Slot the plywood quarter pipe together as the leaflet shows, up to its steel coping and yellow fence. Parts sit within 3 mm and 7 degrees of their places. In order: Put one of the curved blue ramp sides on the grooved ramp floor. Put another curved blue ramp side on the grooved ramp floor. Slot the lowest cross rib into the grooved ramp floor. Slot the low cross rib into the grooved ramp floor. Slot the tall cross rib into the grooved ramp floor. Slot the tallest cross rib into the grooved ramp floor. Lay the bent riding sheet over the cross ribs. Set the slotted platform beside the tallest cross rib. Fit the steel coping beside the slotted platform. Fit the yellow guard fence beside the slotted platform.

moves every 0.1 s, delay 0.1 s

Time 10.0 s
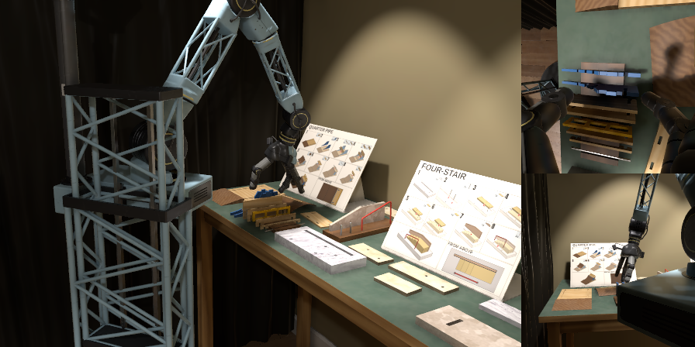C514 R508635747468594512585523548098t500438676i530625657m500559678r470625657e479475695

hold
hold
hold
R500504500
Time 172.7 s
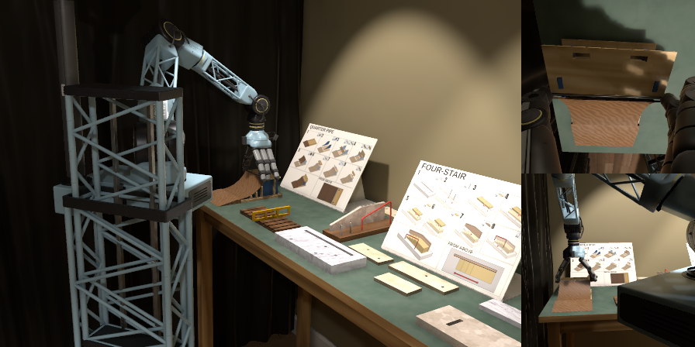C514 R496639813501600499551499414152t500409676i530609669m500588678r470604671e413508759

Rt500504501i500505497m500494502
Rt500495497i500504497m500504498r500504497
Rt500488493i500507494m500515493r500510493
Rt500479487i500506494m500524487r500511492
Rt500475483i500506494m500522488r500511491
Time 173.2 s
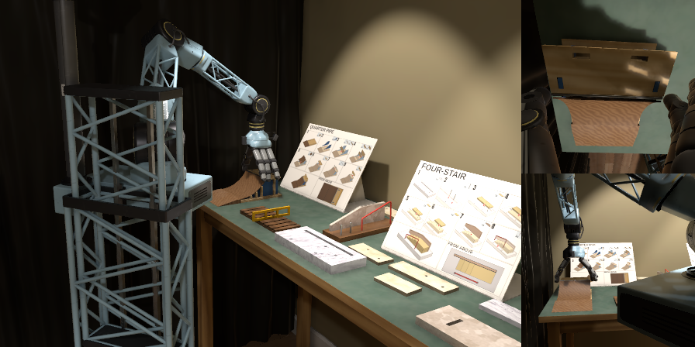C514 R496640813501600499550498414152t500403672i530614666m500596674r470610667e413508759

Rt500483487i500505494m500517489
Rt500488490i500502497m500510492
Rm500506495
hold
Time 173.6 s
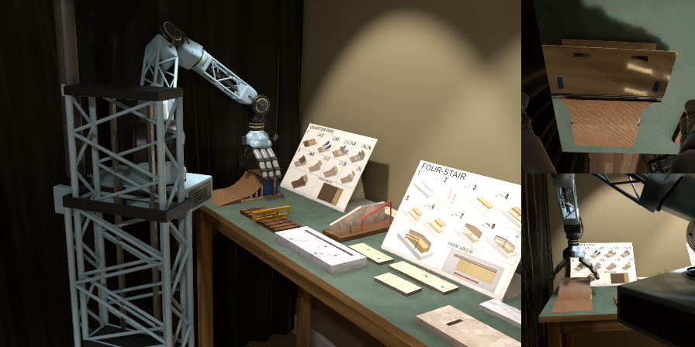C514 R496640813501600499550498414152t500383658i530619660m500617662r470618660e413508759

R501500498500499500500t500504504i500496502m500497501r500496502
R501500494501497499500t500509507i500492504m500493504r500492504
R502500486502493498500t500512510i500489507m500490507r500489507
R502500477503489497500t500513510i500489508m500489508r500489508
